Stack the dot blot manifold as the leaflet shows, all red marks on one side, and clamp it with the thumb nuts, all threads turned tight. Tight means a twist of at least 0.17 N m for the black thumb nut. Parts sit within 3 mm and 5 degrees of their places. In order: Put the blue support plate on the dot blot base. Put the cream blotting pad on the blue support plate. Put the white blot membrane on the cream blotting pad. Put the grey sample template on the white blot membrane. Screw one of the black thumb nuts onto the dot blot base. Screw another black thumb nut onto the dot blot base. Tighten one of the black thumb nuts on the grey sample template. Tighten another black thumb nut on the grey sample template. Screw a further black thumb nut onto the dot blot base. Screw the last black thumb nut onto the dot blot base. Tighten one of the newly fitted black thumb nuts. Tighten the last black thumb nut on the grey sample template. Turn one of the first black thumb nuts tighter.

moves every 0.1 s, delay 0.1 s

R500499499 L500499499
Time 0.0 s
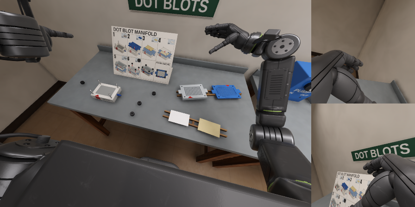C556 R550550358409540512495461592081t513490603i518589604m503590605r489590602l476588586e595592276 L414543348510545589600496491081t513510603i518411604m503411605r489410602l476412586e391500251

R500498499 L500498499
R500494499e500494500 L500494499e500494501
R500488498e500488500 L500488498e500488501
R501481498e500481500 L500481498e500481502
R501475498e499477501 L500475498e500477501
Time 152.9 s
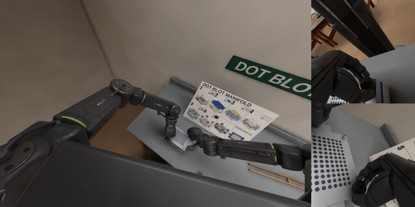C556 R554669301501600500467500594023t511519605i520554605m505555606r492533551l482533547e617577258 L516669302500600501492499600023t512479604i519443605m505443605r492466549l482467544e454584319

R499499500500431501500t501498500i500508500r500500503 L498500500500430499500t500504500l501500503
R500498500500436500500t502508500i500495500m500495500r500501504l500500503 L499499500500435499500t500494500i501504500m500504501r500500506l501500505
R502498501500445500500t501508500i500495500m500495500 L499498500500445498500t500493500i500505500m500504501
R501498500499454499500t501507500i500494500m500494500e476479539 L499498498499454498500i500505500m500505500l500500503e482490502
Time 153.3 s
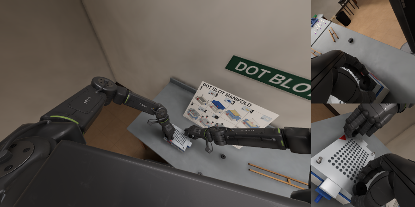C556 R554669301500600501410499544025t512519605i520557606m505557606r492533554l482533549e612564272 L516669302498600501424498565025t512480605i520442605m505442605r492467553l482467548e441579321

R501498500499460499500t500501500i500494500m500494500 L500498496499462498500t500495500i499500500m500506500e470516488
R500499499499471499500t499500499i500494500 L500499497499472498500t500495500m500501500e467529481
Rt499503499i500497499m500499499 L499499499500484499500t502495499i500502500m500502499
Rt500509498i499497498m500498498e499503501 Lt504490497i500505499m500503498r500500499l500500499e489513491
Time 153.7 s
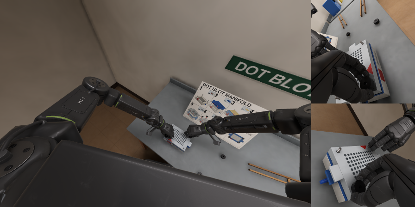C556 R554669301500600500400500502020t513520605i521552606m505552606r492534555l482533550e607562279 L516669302500600500404500528020t510477605i519443605m505445606r492466555l482467550e432585316

R501500499500503500500t500515497i499497498m500497498r500500498l500501498 L500500499501503500500t504488496i500507498m500507497r500500497l500500498e498505497
R501500500500516500500t500513497l501500498 L500500498500516501500l501500498e508497504
R499499500500530500500i499496499r500500497l501500498 L499500499500530501500t503488496i499506498m499507497l501500498
R499499500500546500500t500510498i499495499m500495498l501500498 L499500499500545501500t502489497i499505499m499506498r500500498l501499498
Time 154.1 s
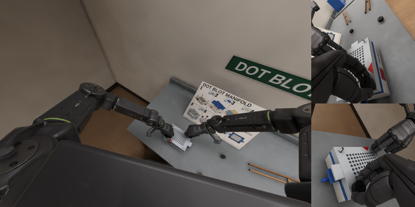C556 R554669301500600500400500509018t513523605i520553605m505553606r492534554l482533548e609563276 L516669302499600500406499535017t512475604i520445605m506446605r492466553l482467548e434585317

R499499499500556500500r500500498 L499499498500556500500t501492498i499505499m500505498r500500498
R499499499501562500500r500500498l500500498e521530455 L500499498499563499500t501491498i500506499r500500498l500500498
R499499499501565500500t501512497m500495498r500500498l500500498 L499499498498566499500t500490497i500507498r500500498l500500498
R500499499500565500500t503514496m500495498r499500498 L499499498499566499500t501488496m500506498r500500498
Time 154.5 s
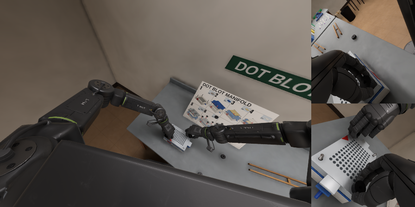C556 R553669301500600500427500568018t512522605i520551605m505553605r492534551l483533546e616571263 L516669302499600501446499584017t512475604i520445605m505446605r492466551l482466546e446586318

R500499499500563500500t504516496i499496499m500494498r499500498l500500498 L498499498499563500500r500499498l500500498
R500499499501555500500i499495498r500500498l500501498 L498499499500555500500t502487496i499505499
R499499498501545500500t503514496i499494498r500501498e488528497 L498499499500545500500r500499499l500499499e543492497
R498499499501528499500 L498499499501529500500
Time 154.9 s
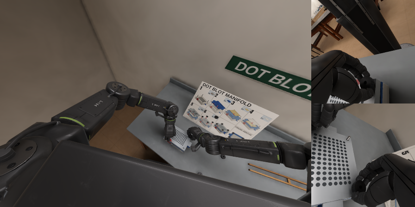C556 R554669301500600499489501599017t514523605i520553606m505553606r492534549l482534544e614583256 L516669302500600499514501599017t511476604i520446605m505447605r492466548l482466544e462586317

R498499499501514499500
L498499499501505501500r499499499l500499499
Rt501511497r500501499l500501500
Rt501509498i499495499m500494498
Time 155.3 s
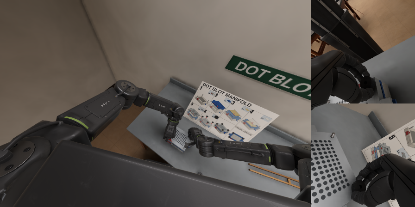C556 R554669301500600500508500600017t514523605i520553605m505553606r492535548l482534543e613585256 L516669302500600500533500594017t512476604i520445605m505447605r492465548l482465543e466584317

Rt501507498i499496499m500495498 Lt501489497i499504499m500503499
R498499499500499500500t500503499i500498499m500498499 L497499499501498499500t500496499i500502499m500501499
R498500499500495500500t501500500i500501500m500501500r500499501l500499500 L497499499501495499500t500501500i500499500m500499500
R498500499500478500500t500499500 L497499499501478499500t500501500m500499500
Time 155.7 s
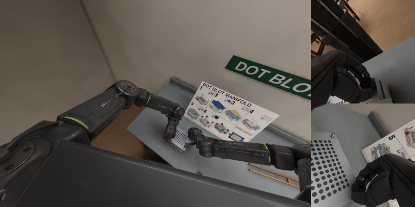C556 R554669301500600500506500600019t514522605i521554605m505554606r492535547l482535543e613585256 L516669302500600500531500595019t512477604i520445605m505446605r491465547l482465543e465584317

R498500499500458500500t500499500i500502500m500502500e512475501 L498499499500458500500t500501500i500498500m500498500
R499500499500442500500t500498500i500503500m500503500 L498500500500441500500t501501500i500497500m500497500
R499499500500434500500t500495500i500506500m500506500l501500501 L498500500500433500500t502504500i500494500m500494500r500501501l500501501
R499499500500431500500t499493500i500507500m500506500r500500502l500500502 L498499500500430499500t502505500m500494500r500501504l500500502
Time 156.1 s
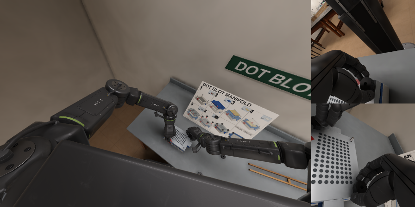C556 R553669301500600500450500587025t514520605i521557606m505558606r492534548l482534543e617576258 L516669302499600501475499597025t512480605i520442605m505443605r491465547l482465543e452584319

R499498500500432500500t499504500i499496500m500496500r500499507l501499507 L499499500501431499500t501496500i500502500m500502500r500501508l501502507e455487505
R501498500499439500500t499508500 L499498500500438498500
R502498500499449500500t499508500 L499498500500448498500e481482506
R502498500499455499500t499502499i500493499m500493499e477484535 L500497497499455498500t500495500i500504500m500499500e475503495
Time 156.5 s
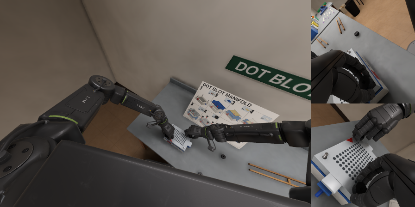C556 R554669301499600501405499531021t514520605i520554606m505554606r492533555l482533550e611564274 L516669302498600501416498554022t513477605i520443605m505442606r491466555l482467549e440579321

R501499500499465499500i500494499m500494499 L500498498499465498500t500496500i500499500
R500500500499477499500t499504499i500499500m500499499 L500498498499477498500t500498500e471527482
Rt500510498i499498499m500498498l500500499 L499499499500489498500t501495498i500502499m500503499
R500500499500498500500t500515497i499496498m500497498r500500498l500500498 L500499498501498499500t501492497i499505499m500506499r500500498l500500498
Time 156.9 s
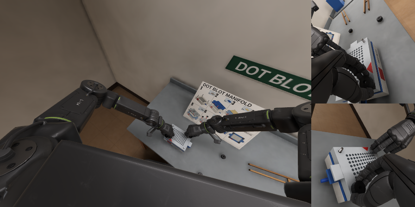C556 R554669301500600500400500499019t514521605i520552606m506552605r492533555l482533550e607562279 L516669302499600500403500525021t512475605i520442605m505442605r491466555l482467550e432586316

R500500499500509500500t500517496i499494498m499495498 L500500498501509500500t502490497i499506499e503499501
R500500499500523500500t500515496r500500497l500500498 L500500499500523500500t502493498i499504499m500504499r500500497e514492507
R499499499500539500500i499493498l501500498 L499500500500538500500t502492498l501500498
R499499499500552500500m500494498r500500498 L500499499500551500500m500502499r500500498
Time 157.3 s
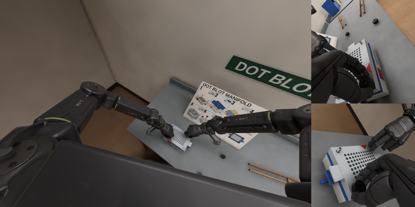C556 R554669301500600500402500521018t513522605i520552605m505553605r492533552l482533547e610563276 L516669302499600501411499545018t513474604i520443605m505444605r491466553l482467548e434585317

R499499500500560500500r500500498l500500498 L500499498500560500500m500503499r500500498l501500498
R499500500500564500500 L500498498499565499500t500492498i500505499m500504499r500500498l500500498
R500499499501565500500t502515496i499495498r500500498l500500498 L499499498499566499500t500490497i500505499r500500498
R500499498501564500500 L499499498499565500500t500489497r500500498l500500498
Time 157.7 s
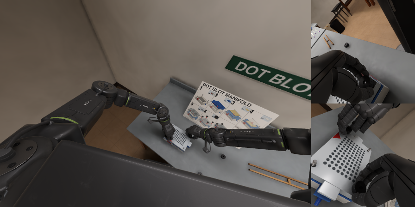C556 R553669301500600499441500581017t512522605i520551605m505552605r492533550l482533545e616573261 L516669302500600501463499593018t512475604i520444605m505444605r491466550l482467545e447586318

R500499498501560500500t504515496m500495498r500501498l500501498 L499499498499559501500r500499498l500499498e555497496
R500499498501551500500 L499498498500551501500t501488497r500499498
R499499498501537500500t502508498i499496499m500496498 L499498498500537501500t501493499i500502500m500502500r500500499e537491497
Rt499500500i500499500m500499500r500499501l500499501 Lt500499500i500501500m500501500r500501501l500501501
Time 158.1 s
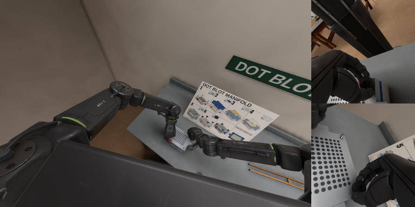C556 R554669301499600500499500600018t514523605i520553605m506553605r492534548l482534544e614584255 L516669302500600500525500597018t512476604i520444605m505445605r492465548l482466543e463585317

R498499499500497499500t498498500i500499500m499500500r500499501l500499501 L498498499501498500500t500501500i500499500m500499500l500501501
R498499499500471499500t499498500i500500499m500501500e508482502 L498499499501471500500t499501500i500498500m500498500
R498499499500449499500t499497500i500501500m500502500 L498499499501449500500t499501500i500497500m500497500
R498499499500437500500t499497500i500502500m500502500e510462514 L498500499500436500500t500502500i500497500m500496500
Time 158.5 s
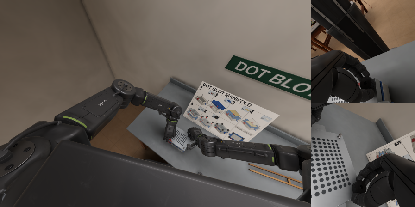C556 R554669301501600500478500598022t512520605i520554605m505555606r492533549l482533545e615581256 L516669302500600500504500600023t511479605i520443605m505443605r492466549l482467544e459584318

R498499499500432501500t500495500i500508500m500507500r500500502l501500501 L498500500500432500500t501503499i500497500m500496500
R499499500500431501500t500497500r500500503l500500501 L498500501500431499500i500499500
R500498500500435500500t501507500i500495500m500494499r499501506l500500505 L499499501501434499500t501493499i500504500m500505500r500500506l501500506
R502498501500443500500t501507500i500495500m500494499 L499499500500443499500t501495500i500504500m500505500
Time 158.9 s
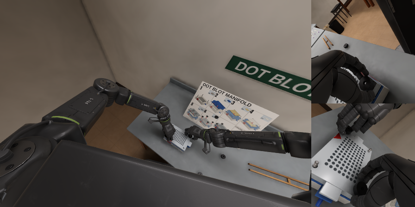C556 R553669301500600501415499553030t512518605i520560605m505560606r492533552l482533546e615568268 L516669302498600501431498572026t512480604i520441605m505440605r492467551l482467545e442582320

R502498500499452500500t501507500e475478541 L499498498499452498500i500504500m500505500e480490502
R501498500499459500500t500501499i500494500m500495500r500500501 L500498497499460498500t500497500i500499500m500500499e470514489
R500499499499471499500e485495519 L500498498500471498500
R499500499499483499500i500497500m500501500 L499499499500483498500t500499500i499501500m500502500
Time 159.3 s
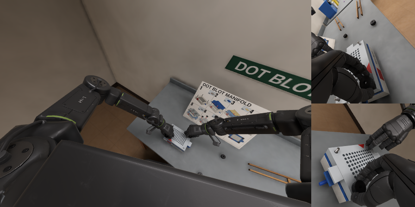C556 R554669301499600500400499505020t513521605i521553606m505553606r491534556l482533550e607562279 L516669302499600500405499530021t512476604i520442605m505443605r492466555l482467550e433584318

R500500499500494499500t500507499i499499499m500499499e499503501 L499499499501494499500t501495498i499504499m500504499r500500499l500500499e490512491
R501500499500502500500t500513497i499498498m500498498r500500498l501500498 L500500499501503500500t502491498i499507499m500507499r500500497l500500498e498504497
R501500500500516500500t500511498i499499499 L500500499500516501500t501494498i499505499m500505498e509496504
R499500500500531500500t499507499r500500497 L499500499500531500500l501500498
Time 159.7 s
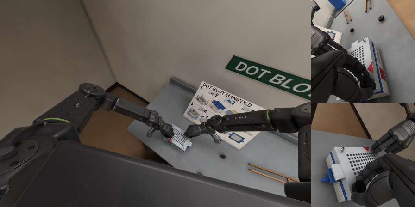C556 R554669301500600500400500504018t513523604i520553605m505554605r492534554l482533548e608563278 L516669302499600500405499530018t512475604i520444605m505445605r492466553l482467549e431586316

R498499500500546500500t500507499i499496499m500496499l500500498 L499500499500546500500t500493498m500503499r500500498l501500498
R499499500500556500500t500508499r500500498 L500500499500556500500r500500498
R499499499500562500500t501511498m500496499r500500498l500500498 L500499498499563500500t500492498i500505499m500505499r500500498l500500498
R499499499501565500500t501513497i499496499m500496498r500500498l501501498e517540450 L499499498499566499500t500491498i500506499r500500498l500500498
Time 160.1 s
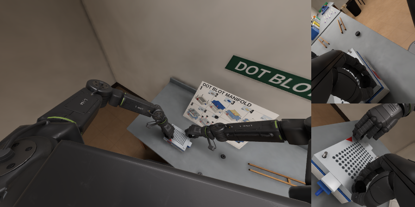C556 R554669301500600500420500560018t512522605i520552605m505553605r492534552l482533546e614567268 L516669302499600501438498578018t512475604i520443605m505444605r492466551l483467546e441585318

R500500499501565500500t502514496m500495498r500500498 L499499498499565500500r500500498
R501499499501563500500r500500498l500501498 L499499499499563500500t501490497r500500498l500500498
R500499499501555500500r500500498 L499499499500555500500t502489497r500499498e551495496
R499499499501545500500t502510498m499495499 L498499499500545500500t501491498i499503499m500503499
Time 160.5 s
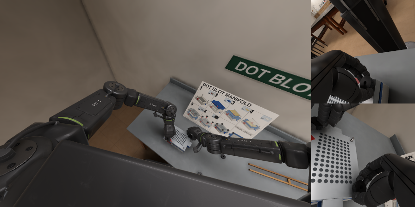C556 R554669301500600500482500598018t513523604i520553605m506554605r492534549l482534544e615581256 L516669302501600500507500600018t512476604i520445605m505445605r492466549l482467544e458586318

R499499499501528500500t500503499i500498499m500498499r500501500 L498499499501528501500t500497499i500501499m500501499r500500501l500500501e529492498
R499499499500510499500t499499500i500499500m500500499r500500501l501500501 L498499499501511501500t500501500i500499500m500499500
R499499499500483499500t499498500i500501500m500501500e505488503 L498499499501484501500t500501500
R498499499500458499500t500498500i500502500m500502500 L498499499500459500500t500501500i500498500m500498500
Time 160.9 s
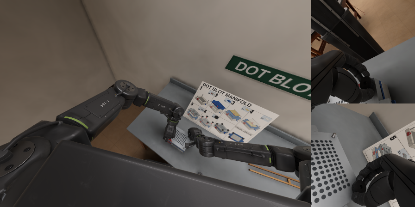C556 R554669301500600500501500600020t512521605i520554606m506555605r492534550l482534544e614585255 L516669302500600500526500597021t512478604i520444605m505444605r492466550l482467545e464584317

R498499499500441500500t500497500i500502500m500502500e512464510 L499499500500441500500t500502500i500497500m500497500
R498499499500433500500t500495500i500506500m500505500r500500501l500500501 L499499500500433499500t500505500i500495500m500495500
R499499499500431500500i500506500m500505500r500500502l500500502 L499499500500431499500t501505500r500500503l500500501
R500498500500431501500t500504500i500497500m500497500r500500505l500499505 L499499500500431499500t501497500i500502500m500502500r500500506l500500505
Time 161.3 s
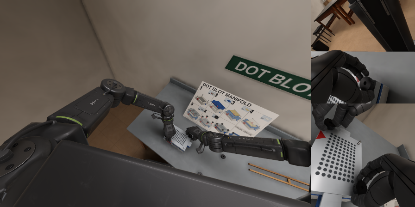C556 R553669301501600500434500575030t512517605i520559605m506559605r492534551l482534545e617573261 L516669302499600501456499590030t511482604i520440605m505440605r492467550l482467545e447584319

R501498500500439500500t500507500 L499499500500438499500t501494500i500505500m500505500
R502498500500448500500l500499503e475473546 L499499499500447498500t501494500e481483505
R501498500499455500500t499501500i500494500m500495500e476484535 L500498497499455498500t500495500i500505500m500505500e475503495
R501499500499464499500i500494500m500495500 L500497497499466497500t500496500i499500500m500501500
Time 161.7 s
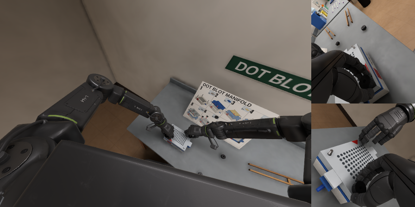C556 R554669301499600501402499519021t513521605i520554606m506554605r492534555l482533550e609563276 L516669302498600501410498543020t512476605i521444605m505443606r492466556l482467550e438580320

R500500500499477499500t499503499i500498499m499500500 L500498498499477498500t500499500i499501500
Rt500508498i499497498m500499499e496502505 L499499500t502494498i499501499m500502498r500500499l500500499e484517488
R500500499500498500500t501513497i498495498m500497498r500500498l500500498 L500500500501498500500t503491497i499506498m500506497r500500497l500500498e493509494
R501499499500509500500t501515496i498494498m500495498 L500500499501509500500t502489496i499507498m500507497l501500498e503500501
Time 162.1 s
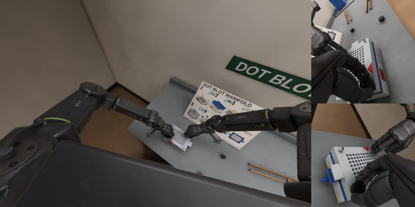C556 R554669301500600500400500500019t513521605i520553605m505553605r492534555l482533549e607562279 L516669302500600500403500525019t512475604i520444605m505443605r492466555l482467549e431587316

R500499499500523500500t501512497i499495498m500496498r500500497l501500498 L499500499500523500500t502490497l501500498e514491508
R499499499500538500500i499494498l501500498 L499500500500538501500m500505499r500500498l501499498
R499499499500551500500r500500498 L499499500500551501500r500500498l500500498
R499499499500559500500t501512497r500500498l500500498 L500499499500560500500t500491498r500500498l500500498
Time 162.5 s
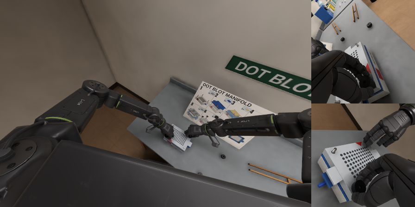C556 R554669301500600500407500536018t513522604i520553605m506553605r492533552l483533547e612564273 L516669302499600501419498558018t514474604i520444605m505444605r492466552l482466547e437584318

R499499499500564501500r500500498l500500498e520535451 L499499498499565499500
R499499499500565500500t502513497i499494498m499495498r500500498 L499499498498566499500r500500498l500500498
R500499498500565500500t504513497i499495499r500500498l500500498 L499499499499565500500
R500499498501559499500 L499499499500559500500e554496497
